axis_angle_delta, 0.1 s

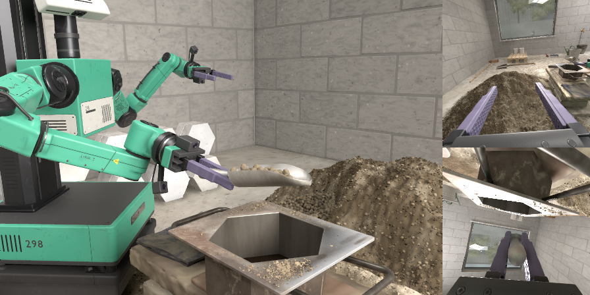R 536 -413 429, 83 -48 -27, 47 88 -11, 21. L 454 340 593, 77 -61 -17, -62 -79 0, 80. Camera 580 -1072 633, -9 97 -21, 100 9 -3

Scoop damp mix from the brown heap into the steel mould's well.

right position: -0.8 -2.3 -0.2; rotation: 0.07 0.38 -0.92 2.7; gripper: 0.0
left position: 0.0 0.0 0.0
